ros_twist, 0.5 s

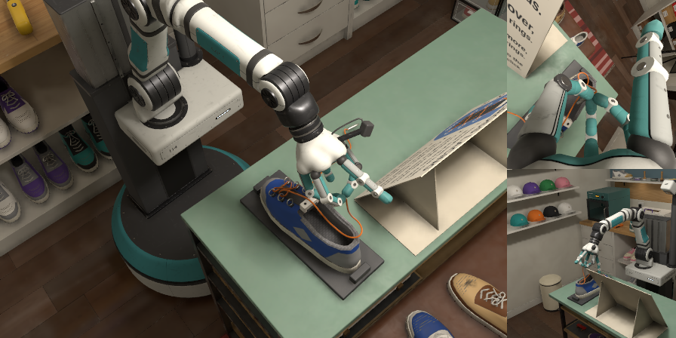R 727 26 208, 61 1 -79, -9 -99 -8, 3, tips 0 -9 133, 101 -33 139, 6 7 134, -7 8 134, -99 -32 140. Base. Camera 1087 -420 1114, -48 33 -81, 66 75 -8

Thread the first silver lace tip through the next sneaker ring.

twist: {linear: {x: -0.112, y: 0.010, z: -0.080}, angular: {x: -0.02, y: -0.16, z: 0.05}}
gripper: {position: 0.000}
thumb: {thumb_x: 0.000, thumb_y: 0.000, thumb_z: 0.000}
index: {index_x: 0.000, index_y: 0.000, index_z: 0.000}
middle: {middle_x: 0.000, middle_y: 0.000, middle_z: 0.000}
ring: {ring_x: 0.000, ring_y: 0.000, ring_z: 0.000}
little: {little_x: 0.000, little_y: 0.000, little_z: 0.000}
cmd_vel: {linear: {x: 0.000, y: 0.000}, angular: {z: 0.000}}
